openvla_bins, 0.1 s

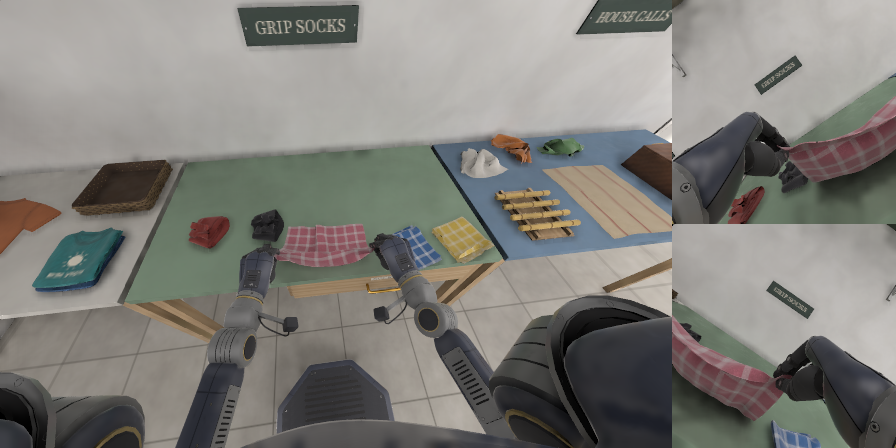R 112 65 633, -27 -12 95, -20 -96 -18, 0, tips 13 42 124, 23 52 126, 6 51 126, -13 47 122, -28 49 109. L -164 90 612, 7 -16 99, -2 99 16, 0, tips 13 -52 120, 18 -58 126, 4 -51 124, -11 -46 120, -28 -51 110. Base. Camera 1492, 0 -62 -79

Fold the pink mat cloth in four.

128 119 121 122 128 126 0 128 128 128 128 128 128 128 128 128 128 128 128 128 128 128 128 119 122 121 131 130 0 128 128 128 128 128 128 128 128 128 128 128 128 128 128 128 128 128 128
